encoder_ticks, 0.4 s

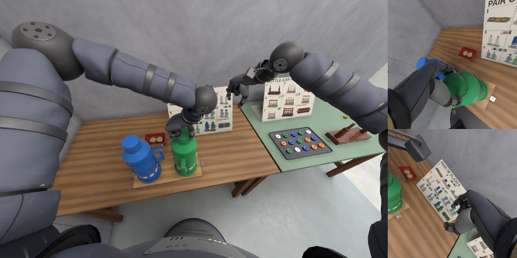R joints 87 44 -73 101 79 -71 21, 574 -128 1156, 0 0 -100, 80 59 0, 27, tips 15 17 124, 15 76 125, 7 43 74, -10 40 66, -21 39 59. L joints 113 14 -114 109 96 -96 160, 448 75 1069, -3 -10 -99, -31 -94 11, 58, tips 15 -10 125, 24 -83 126, 7 -83 125, -10 -40 66, -22 -39 59. Torso joints 773. Base. Camera 128 6 1481, 65 5 -76, 7 -100 0
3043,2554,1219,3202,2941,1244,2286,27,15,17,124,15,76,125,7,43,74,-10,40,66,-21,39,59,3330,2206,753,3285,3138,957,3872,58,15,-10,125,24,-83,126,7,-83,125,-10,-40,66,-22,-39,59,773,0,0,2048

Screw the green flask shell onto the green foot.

3042,2552,1218,3201,2940,1246,2286,27,15,17,124,15,76,125,7,43,74,-10,40,66,-22,39,58,3342,2248,737,3374,3003,1033,3670,41,18,-47,116,23,-63,123,6,-64,121,-9,-40,60,-20,-40,55,774,0,0,2048
